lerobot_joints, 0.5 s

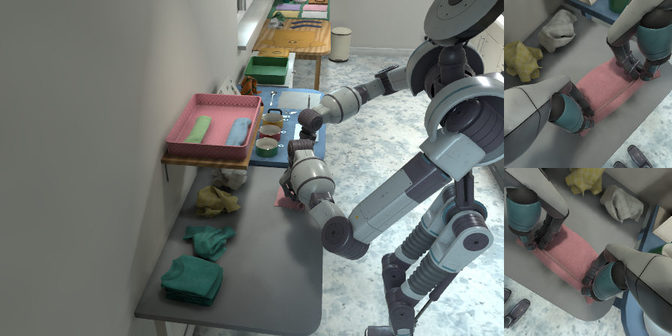R joints 30 64 -42 115 54 -71 40, 465 -329 792, -47 5 -88, 88 7 -46, 0, tips 23 49 154, 30 70 155, 6 68 155. L joints 52 12 -68 99 35 -92 55, 483 -166 787, -47 6 -88, -84 27 47, 0, tips 21 -48 154, 30 -69 155, 5 -65 155. Torso joints 535. Base. Camera 456 1285 1892, 13 -82 -56, -99 -15 -1
{"right_j1.pos": 30.4, "right_j2.pos": 63.9, "right_j3.pos": -42.3, "right_j4.pos": 115.1, "right_j5.pos": 54.0, "right_j6.pos": -70.8, "right_j7.pos": 39.9, "right_grip.pos": 0, "right_thumb_x.pos": 22.8, "right_thumb_y.pos": 48.6, "right_thumb_z.pos": 154.0, "right_index_x.pos": 30.0, "right_index_y.pos": 69.6, "right_index_z.pos": 154.9, "right_middle_x.pos": 6.2, "right_middle_y.pos": 67.5, "right_middle_z.pos": 154.5, "left_j1.pos": 51.7, "left_j2.pos": 12.1, "left_j3.pos": -67.9, "left_j4.pos": 98.7, "left_j5.pos": 34.7, "left_j6.pos": -92.3, "left_j7.pos": 55.1, "left_grip.pos": 0, "left_thumb_x.pos": 21.4, "left_thumb_y.pos": -48.3, "left_thumb_z.pos": 153.9, "left_index_x.pos": 30.2, "left_index_y.pos": -68.6, "left_index_z.pos": 154.9, "left_middle_x.pos": 5.4, "left_middle_y.pos": -64.6, "left_middle_z.pos": 154.7, "t1.pos": 534.9, "forward.pos": 0.0, "left.pos": 0.0, "turn_left.pos": 0.0}

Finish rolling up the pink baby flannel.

{"right_j1.pos": 36.7, "right_j2.pos": 58.6, "right_j3.pos": -43.4, "right_j4.pos": 106.2, "right_j5.pos": 62.1, "right_j6.pos": -79.8, "right_j7.pos": 34.1, "right_grip.pos": 0, "right_thumb_x.pos": 22.1, "right_thumb_y.pos": 59.1, "right_thumb_z.pos": 150.9, "right_index_x.pos": 29.6, "right_index_y.pos": 63.7, "right_index_z.pos": 153.0, "right_middle_x.pos": 6.3, "right_middle_y.pos": 65.4, "right_middle_z.pos": 153.3, "left_j1.pos": 53.9, "left_j2.pos": 8.7, "left_j3.pos": -64.9, "left_j4.pos": 89.2, "left_j5.pos": 42.8, "left_j6.pos": -94.9, "left_j7.pos": 50.7, "left_grip.pos": 0, "left_thumb_x.pos": 22.0, "left_thumb_y.pos": -59.6, "left_thumb_z.pos": 150.3, "left_index_x.pos": 29.6, "left_index_y.pos": -62.1, "left_index_z.pos": 152.3, "left_middle_x.pos": 5.7, "left_middle_y.pos": -61.8, "left_middle_z.pos": 153.3, "t1.pos": 534.9, "forward.pos": 0.1, "left.pos": 0.0, "turn_left.pos": 0.0}
